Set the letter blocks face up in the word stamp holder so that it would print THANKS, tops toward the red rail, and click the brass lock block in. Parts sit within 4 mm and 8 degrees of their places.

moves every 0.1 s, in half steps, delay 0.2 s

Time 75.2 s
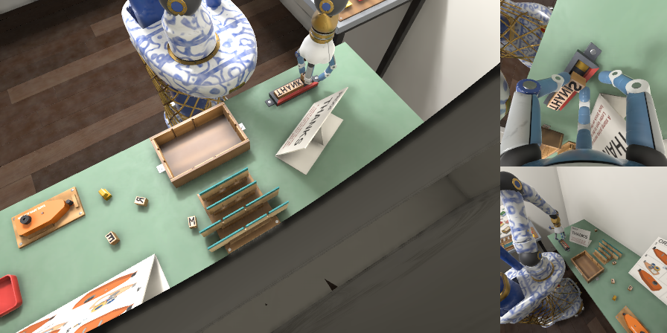C566 R535673397496600500557502418033t500469646i530517647m494505646e490549421

R499514497
R497510497
hold
R496502498
hold
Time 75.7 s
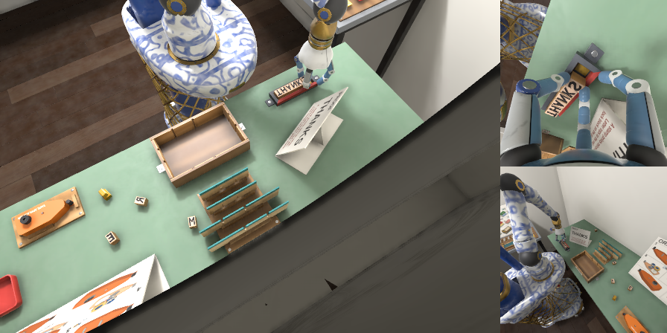C566 R535677397495600500556503417033t500468646i530517647m494505646e493551420

hold
hold
Rt500481500i498499500m492504500
Rt500478500
Rt500477500m493505500
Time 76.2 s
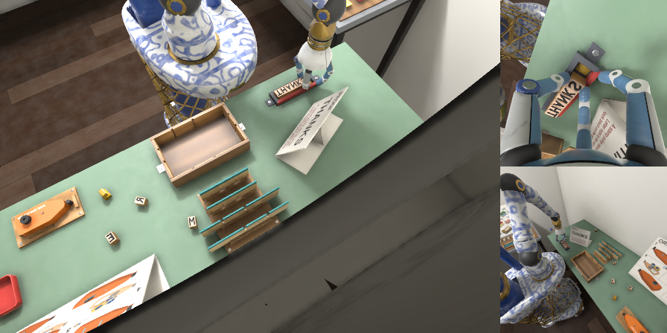C566 R534678396495600500556503417033t500468646i530517647m495505646e493551420

Rt500492499i499499499m493505499
Rt500504500i498498499m492505499
Rt500508501i498497499m490506501
Rt500506501i498496499m490506502
Rt500503500
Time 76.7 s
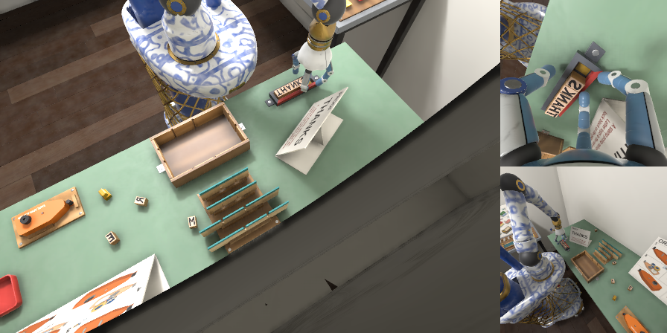C566 R534678396495600500556503417054t500447646i528517647m484511644e493551420

Ri499495499
hold
Ri499495499m499501500
Ri499494499
hold
R498492499i499494500
R495482496500500500500
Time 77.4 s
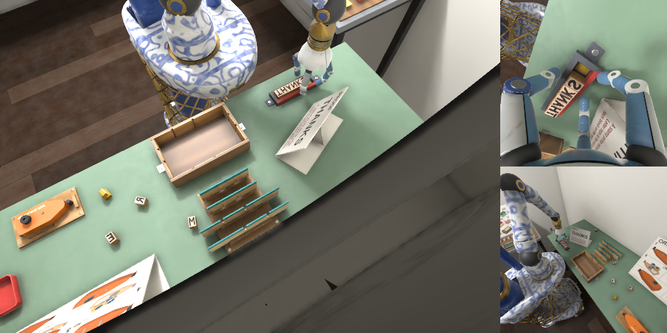C566 R534678396495600500556503417057t500453647i528516646m474517646e493551420

R486470488497500501500
R475464477491502501500t500499500i500502500m499500500
R462462462480508502500i501505500m499499500
R447462450468514504500t500499500
R431464441461520510500t500499500
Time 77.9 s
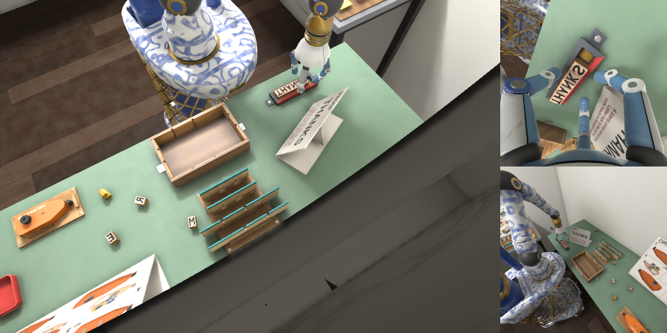C566 R531672394495600497556501417055t500453647i527511646m474517646e488548421

R419468434458524513500m499500500
R413474429461526516500e483492525
R406478428466526518500
R403480431471528523500
R400484434475530524500
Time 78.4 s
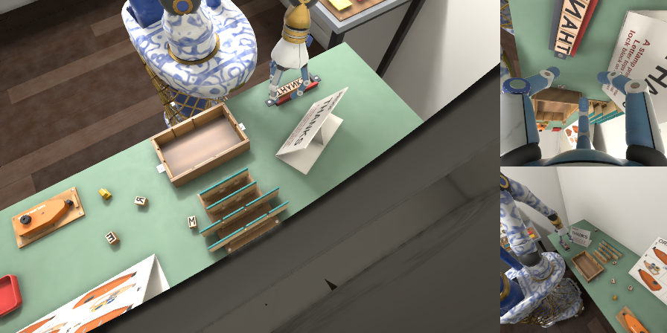C566 R513664377485594469541477412059t500452647i528516647m473516646e478544427

R397486435479530524500
R394488438486530522500
R389490438493530523500
R388492440498532521500
R388494442502532516500
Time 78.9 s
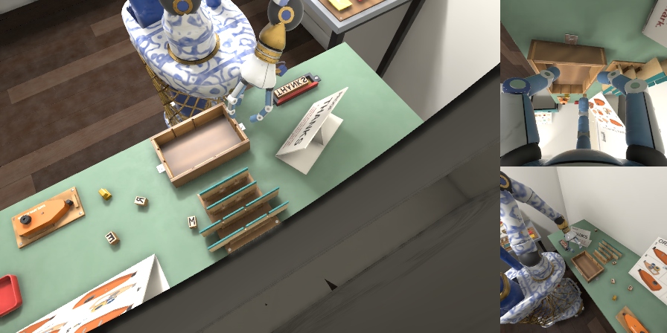C566 R483659358456581460522467408059t500452647i528516647m472516646e481545426

R385496443504532512500
R383498442506532507500
R383500442506532500500
R381500444507532494500
R380502445505530489500
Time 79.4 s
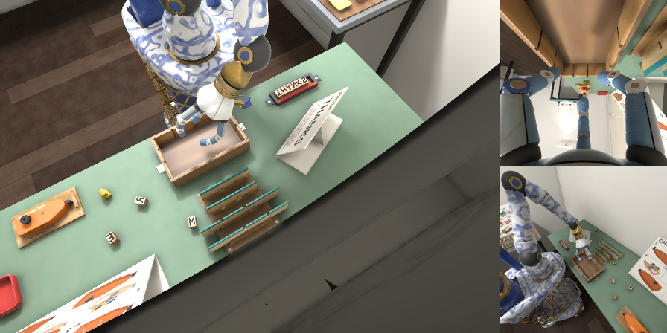C566 R453658344439577479498472404059t500452647i528516647m472516646e488549413

R382506446502530484500
R387508448500528478500
R391510450498528473500
R397512450495526470500
R405516454494526467500
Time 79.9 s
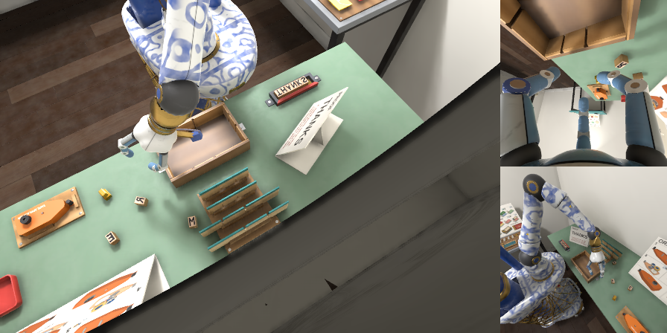C566 R424660331448585499468479408059t500452647i528516647m472516646e479552391

R410518456492526462500
R417522459489524459500
R427526463490522457500
R442524472490520461500
R459522479492516466500
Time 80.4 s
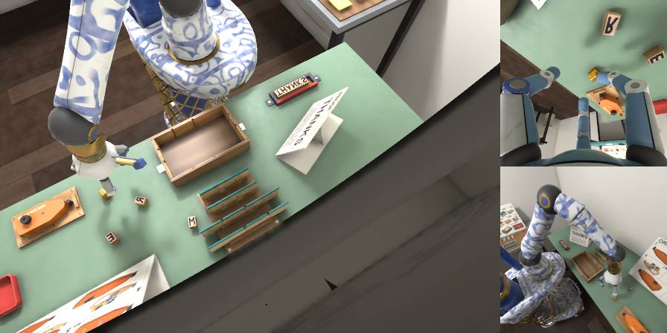C566 R402665319478597503442490419059t500452647i528516647m472516646e454557374

R477518488494508478500
R488516493496502488500
R495512496498502495500
R499508497
R500504500498500499500
